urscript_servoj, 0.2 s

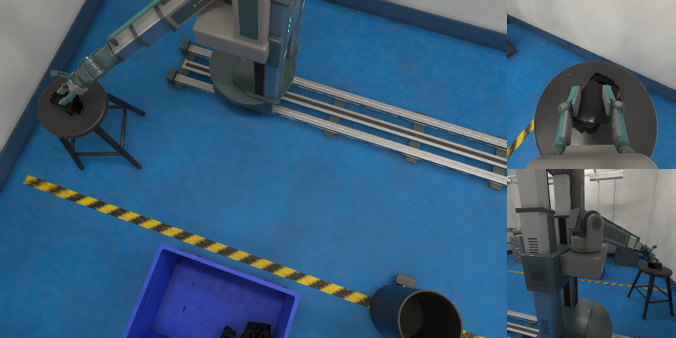R joints -48 71 94 81 -33 -19 -141, 610 552 527, 68 47 -56, 57 -82 0, 38. Torso joints 367. Base. Camera -330 910 1807, 9 -24 -97, -94 -33 -1
servoj([-0.8309, 1.2461, 0.094, 0.081, -0.5822, -0.3369, -2.4626])
rq_move(155)
set_torso([0.367])
set_base([0.000, 0.000, 0.0000])

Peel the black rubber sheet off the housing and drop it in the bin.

servoj([-0.8279, 1.2485, 0.095, 0.081, -0.5358, -0.3494, -2.5047])
rq_move(182)
